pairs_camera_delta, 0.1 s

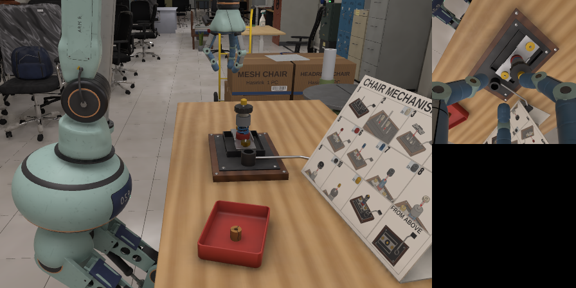R 31 -218 1015, 0 92 40, 98 -8 18, 45, tips 0 -31 146, 27 15 147, -26 15 147. Base. Camera 1304, 0 -92 -39

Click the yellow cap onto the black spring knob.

done
